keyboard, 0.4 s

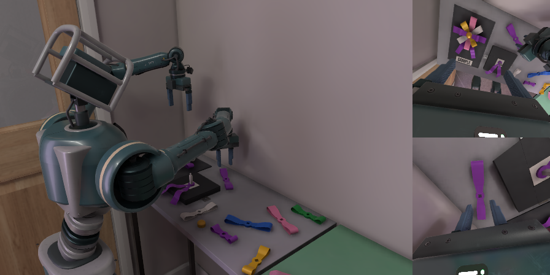R 53 605 1302, 0 100 0, -96 0 -27, 38. L -127 373 1389, 0 100 1, 68 0 -73, 110. Base. Camera 689, -1 35 94, 100 4 0

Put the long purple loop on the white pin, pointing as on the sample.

R> d2 f35 w2 e8
